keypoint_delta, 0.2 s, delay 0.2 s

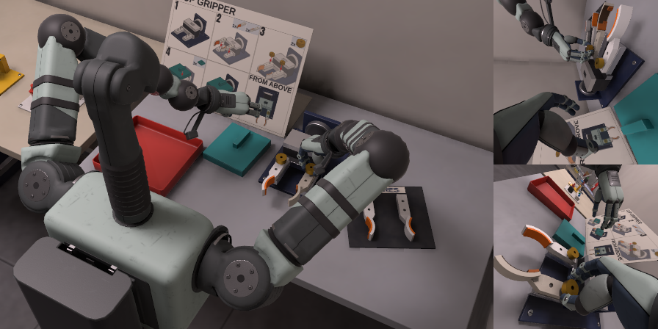R 149 1091 1003, 0 100 0, -60 0 80, 20, tips 13 22 104, 21 54 105, 5 54 105, -9 35 49. L -16 1029 1133, 22 78 58, -98 18 12, 57, tips 12 -4 105, 20 -74 105, 5 -74 105, -9 -34 55. Base. Camera 1173, 0 73 68, 100 1 0

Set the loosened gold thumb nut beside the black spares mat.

R499500500502499528500500472t502519494i498489496m500490496r500500499 L499500500496501501505499500t500500500i500500500m500499500r500500499 B500500500
